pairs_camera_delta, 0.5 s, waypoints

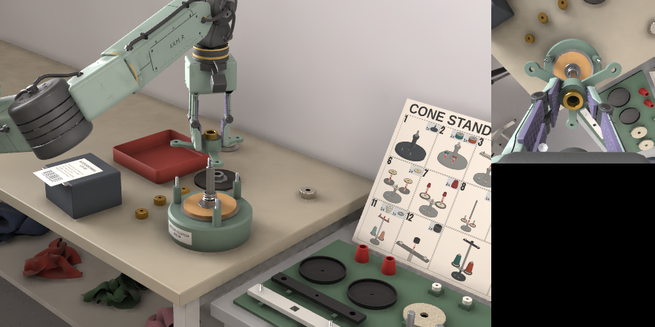R -63 -50 1483, -2 91 42, 98 -8 21, 38. Base. Camera 1571, 2 -91 -42

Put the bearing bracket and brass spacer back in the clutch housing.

position x=-1 y=+31 z=+13 rotation rx=-0.1 ry=+0.4 rz=+0.4 grip=-8 | base forward=+0 left=+0 turn_left=+0.0
